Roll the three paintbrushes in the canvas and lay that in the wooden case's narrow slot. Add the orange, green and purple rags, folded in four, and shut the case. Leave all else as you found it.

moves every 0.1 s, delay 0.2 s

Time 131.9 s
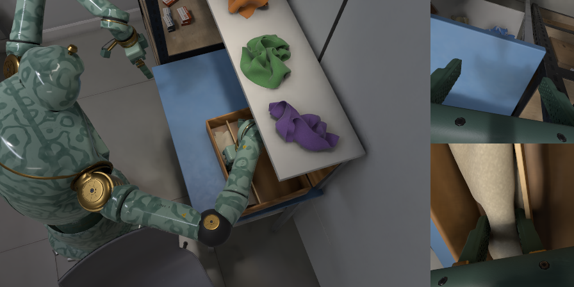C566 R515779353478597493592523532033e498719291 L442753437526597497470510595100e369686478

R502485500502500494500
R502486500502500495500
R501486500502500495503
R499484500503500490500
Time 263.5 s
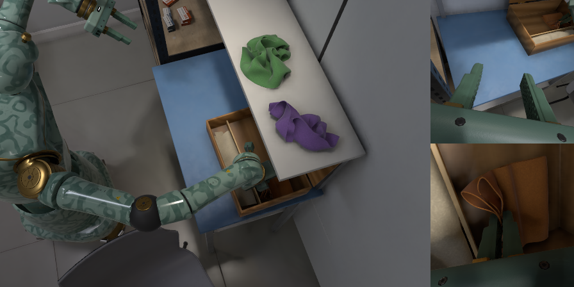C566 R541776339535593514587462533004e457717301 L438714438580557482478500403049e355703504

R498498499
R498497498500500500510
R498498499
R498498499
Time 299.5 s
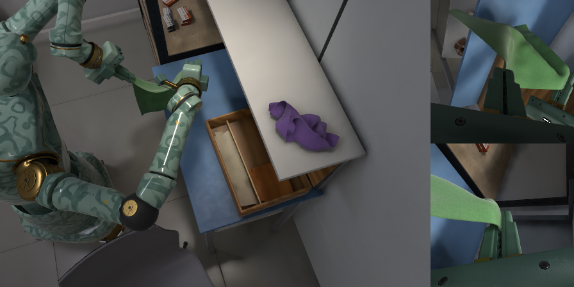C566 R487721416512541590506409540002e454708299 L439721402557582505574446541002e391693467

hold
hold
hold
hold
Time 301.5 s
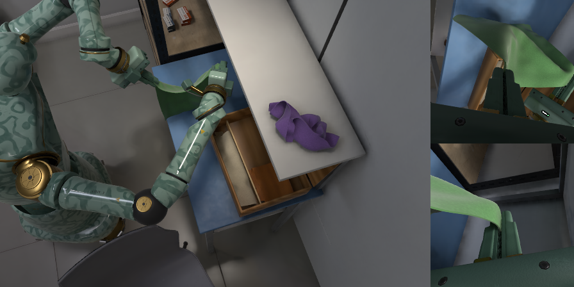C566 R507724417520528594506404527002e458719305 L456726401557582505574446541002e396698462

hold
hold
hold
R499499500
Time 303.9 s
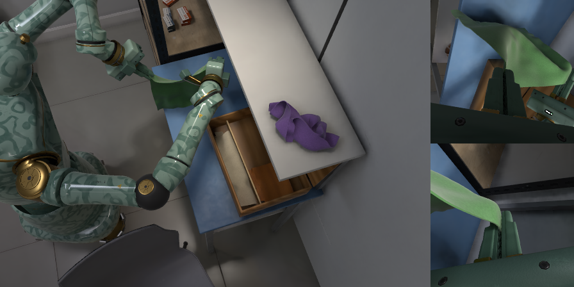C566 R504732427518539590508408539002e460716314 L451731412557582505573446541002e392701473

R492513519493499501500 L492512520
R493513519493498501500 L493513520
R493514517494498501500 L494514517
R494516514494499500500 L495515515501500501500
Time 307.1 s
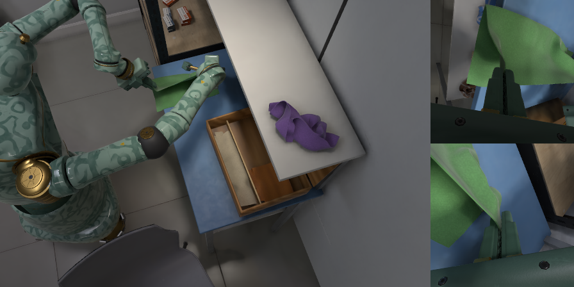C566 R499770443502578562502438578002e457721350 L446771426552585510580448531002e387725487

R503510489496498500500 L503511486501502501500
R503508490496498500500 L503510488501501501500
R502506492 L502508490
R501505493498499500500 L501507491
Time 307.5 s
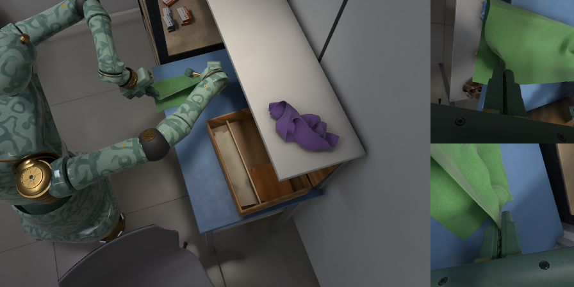C566 R500775438500582558500442582002e457723349 L448776420551585510581448528002e392727482

R501506493498499500500 L501507492501501501500
R502506493 L502507492
R502506494499500500500 L502506492
L501503494500501500500
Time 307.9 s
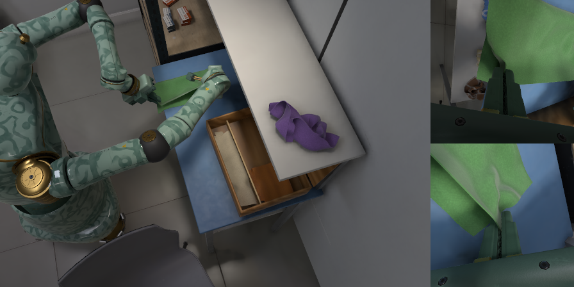C566 R501778436499583555499445583002e457724348 L450779417550586511581449527002e394729478

R500500499
hold
L498499500
R500499500500499500510 L498499500500500500510
R499499500500499500506 L499499500500500500506
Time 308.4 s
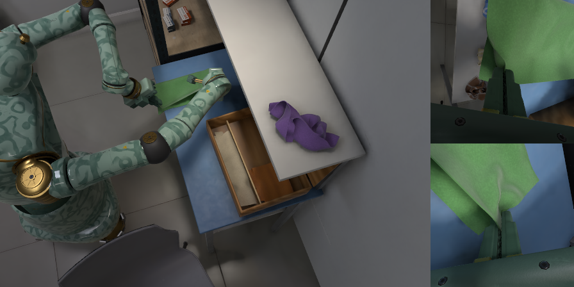C566 R501779434499584555499445584002e458724348 L450780415551586511582449527002e396730476

R499499500500500500500
hold
L499499500
hold
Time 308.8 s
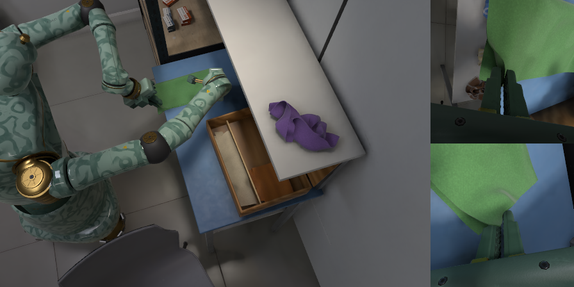C566 R501779434499584555498445584006e458725348 L450780415550586511582449527006e396730476

R499499500500500500504 L499499500500500500504
hold
hold
hold
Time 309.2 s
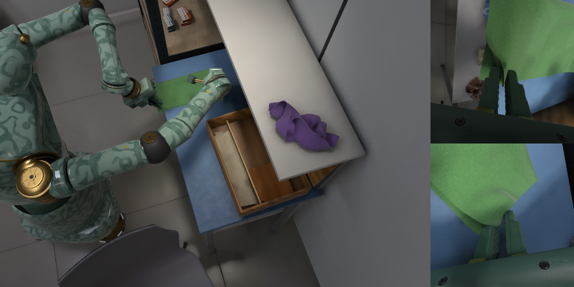C566 R501779434499584555499445584009e458724348 L450780415550586511582449527009e396730476

R500499500500500500504 L500499500500500500505
hold
R499498499 L499499499
R500494495 L496494499
R501490491 L493489498e499489501
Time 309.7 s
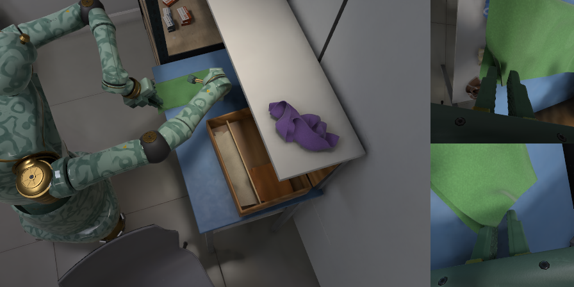C566 R501779434499584555499445584013e458725348 L450780415550586511582449527014e396730476

R500487489 L492486498
R500487489 L491486498
R501488488 L491486498
R501489489 L492487498
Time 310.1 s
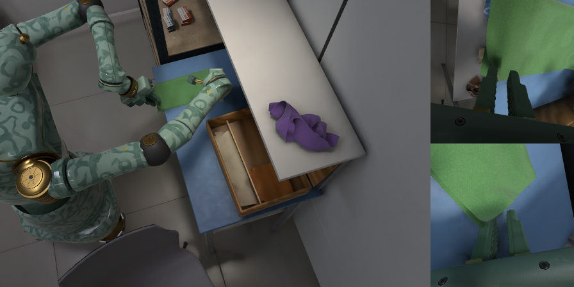C566 R501776431499584555499445584013e458722345 L448777414550586511582449527014e395727476

R500492493 L495491498
hold
hold
hold
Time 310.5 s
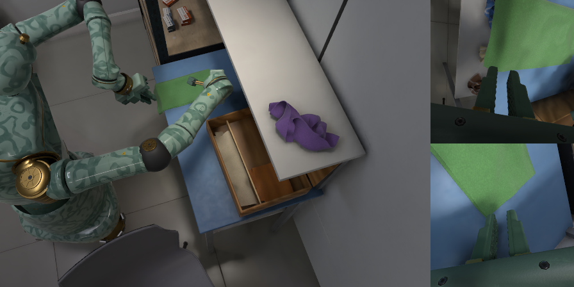C566 R502772427499584555499445584013e459719340 L445772414550586511582449527014e395723476

hold
hold
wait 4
R492492498500505499506e500486488 L493492509503507500500
R484486495501510499511 L486484517507513501500
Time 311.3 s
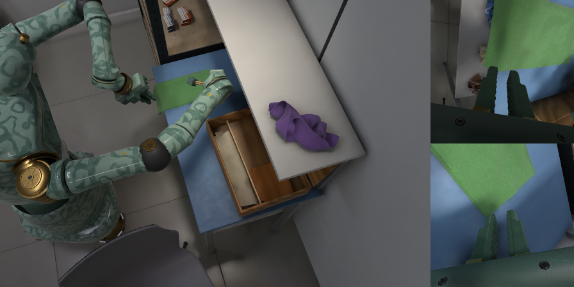C566 R502772427499584555499445584013e459719340 L445772414550586511582449527014e395723476

R479481494502513500500 L482478521509516501500
R480482494502513500505 L483479520509516501500
R480483494502513500500 L484481521508516501500
R479485495501513500506 L484481521508516501500
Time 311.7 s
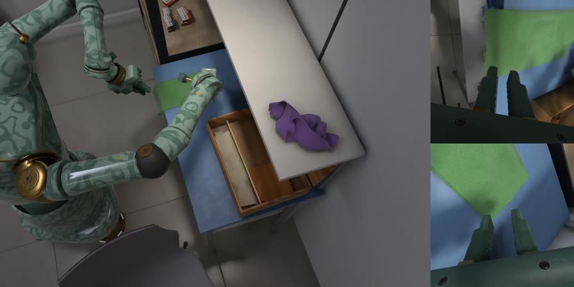C566 R496767426507583556510444582029e459712333 L440765420552585509585448506014e390719482

R478489496501513500500 L487482522509515501500
R476494498502514499506 L491483523509515500500
R475498498502514499500 L494485523509516500500
R474498498502514500506 L494485523510516500500
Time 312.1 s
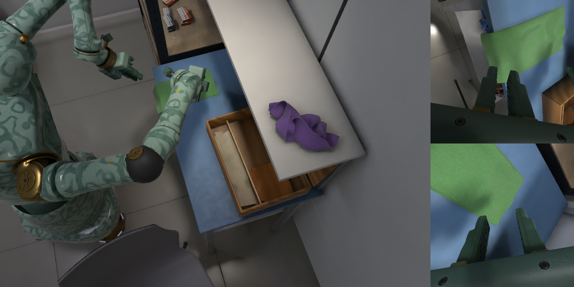C566 R487762424518582555525442578041e457702327 L434758430553585508584449481014e380713491

R475498498502515500500e492484504 L493485523510516501500
R475498498502515499506e495491505 L493485523509516501500
R475498499502515499500 L493486523509515500500
R475497499503515499506 L494485523509515500500
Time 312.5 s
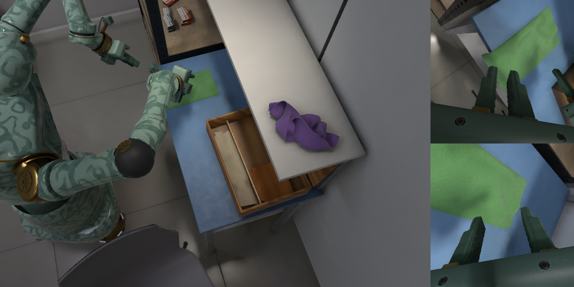C566 R477761423531580552539439569053e453693327 L432752439554584507577454455014e369709498

R475498498502515499500 L493485522510516500500
R475499498502514499505 L494485522510516500500
R477502499502514499500 L495488521510515500500
R480505499502513499505 L496490519510515500500
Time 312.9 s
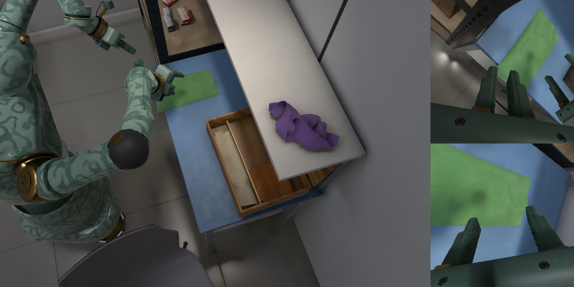C566 R467761423543577547551436558064e450688331 L429746449556583505563462433014e358707503

R482506499501513498500 L496491518510515500500e479498506
R482506499501513498505 L496491518510515499500e478497504
R482506499501512498500 L496491518510515499500e481499503
R482507499501512499505 L496491517510515499500
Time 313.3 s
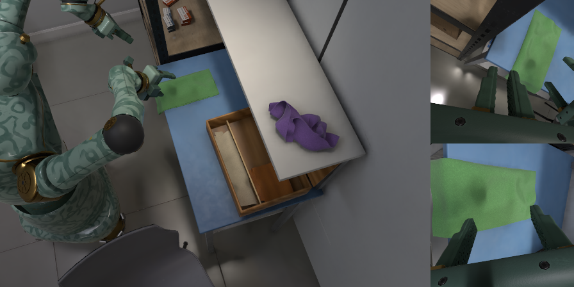C566 R458763423553575540560434545074e447685340 L428742457557582504547472416014e348707506

R482507499501512499500 L497491517510515499500
R481507499501512499505 L496491518510515499500
R481507499500513498500 L496491518510515500500
R483507499500512498500 L497492516509514500500
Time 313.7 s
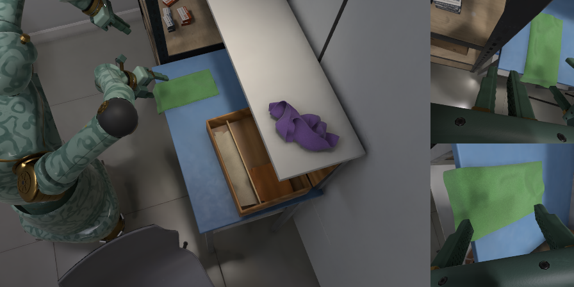C566 R451766422561573531565432533084e443684350 L427738464559581503526484405014e340707508

R489504499500507499500 L498494510506509500500
hold
hold
R500499500
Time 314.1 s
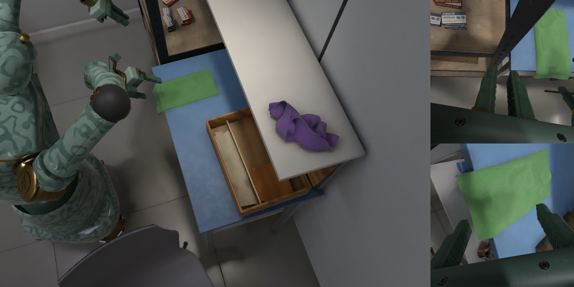C566 R445768422566572523568430524084e437685360 L426736470560580502510495401014e335708509

hold
hold
R501507501
R503515502500500500504
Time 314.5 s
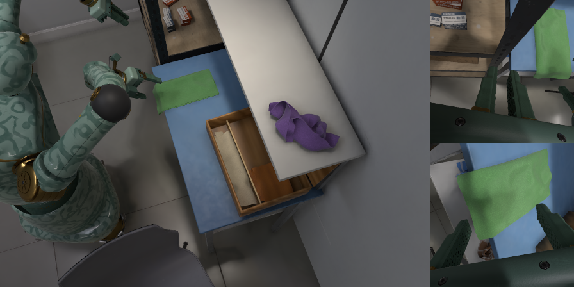C566 R446768422566572523568431524084e437685360 L426736470560580502510495401014e335708509

R503519502
R503519501
R502518501
R503518502
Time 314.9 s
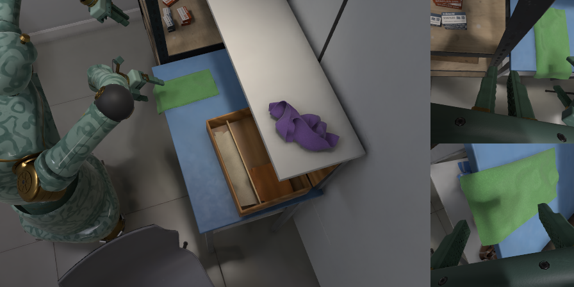C566 R447774423565572523568431524088e438688362 L426736470560580502511495401014e335708509

R506516503
R510513503
R511512504
R512512504
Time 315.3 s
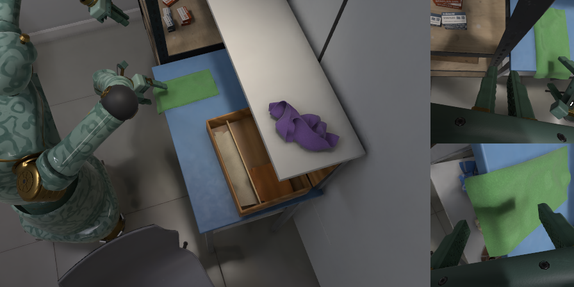C566 R449782424565572523568431524088e440693365 L426736470560580502511495401014e335708509

R511513504e501509505
R510510504e501506503
R506501502e501502500
R503491500
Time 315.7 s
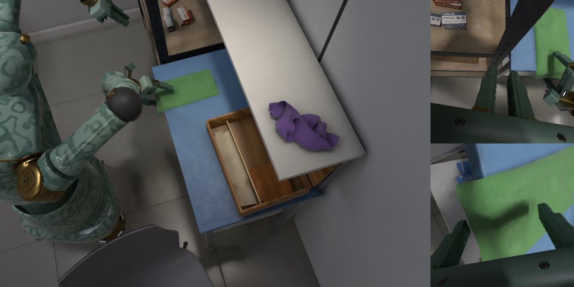C566 R454787426566572523568431524088e442698366 L426736470560580502511495401014e335708509

R501485500
R500485500
R500485500
R500485500
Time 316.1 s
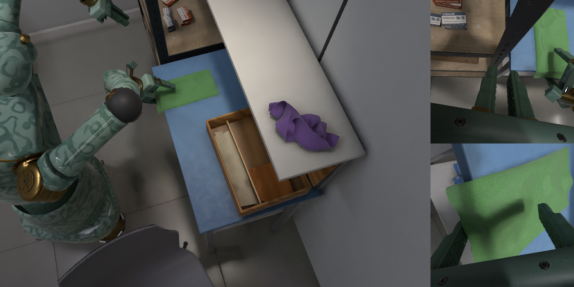C566 R455784426565572523568431524088e442697365 L426736470560580502510495401014e335708509

R500485500
R500486499
R500491499
hold
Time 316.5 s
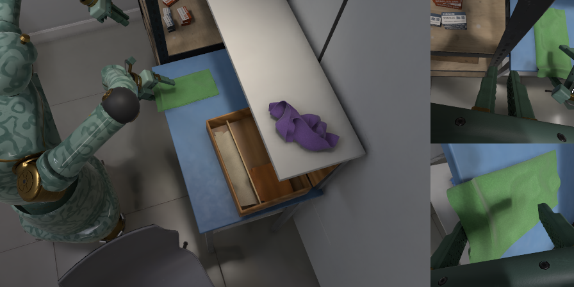C566 R456778426565572523568431524088e441693363 L426736470560580502511495401014e335708509

hold
hold
R498501499501500500487
R497503499500500500475
R496504498
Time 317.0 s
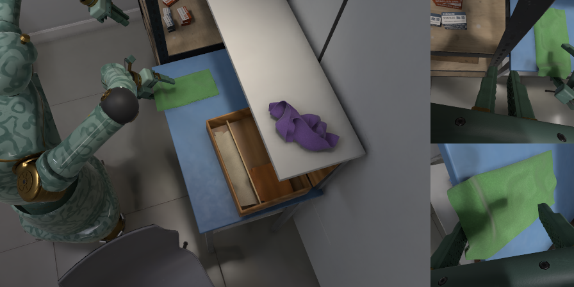C566 R456776426565572523568431524088e441691362 L426736470560580502511495401014e335708509

R495503498500501500487
R495503498
R495503498500500500487
R496504498
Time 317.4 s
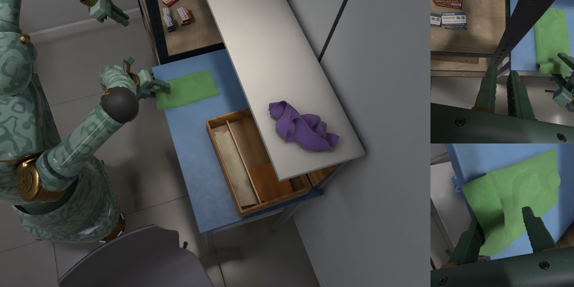C566 R454778426566572523568431523051e441692363 L426736470560580502511495401014e335708509

R496503498500500500488
R495503498
R495503498500500500490
R495504498500500500490
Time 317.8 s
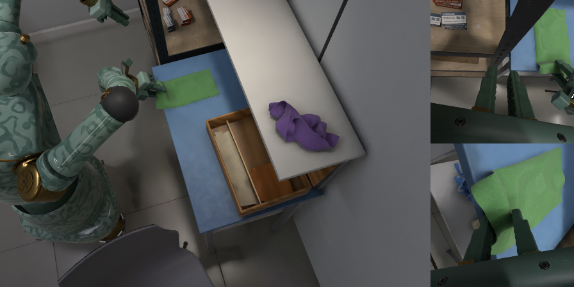C566 R452780425565572523568431524026e440693364 L426736470560580502511495401014e335708509

R496504498500500500492
R496504498500500500492
R496503498500500500495
hold
